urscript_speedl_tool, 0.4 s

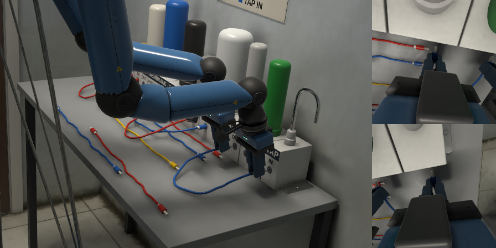R 235 630 1261, 21 97 15, 51 2 -86, 12. L 155 629 1391, 23 97 11, 52 -3 -85, 12. Base. Camera 684, 3 38 92, 100 -9 0

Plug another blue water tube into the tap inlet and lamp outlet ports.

speedl(in_tool([0.000, 0.000, 0.001, 0.01, 0.00, -0.02]), a=5) # right
rq_move(255) # right
speedl(in_tool([0.001, 0.000, 0.001, 0.00, 0.00, 0.00]), a=5) # left
rq_move(254) # left
set_base([0.000, 0.000, 0.000])
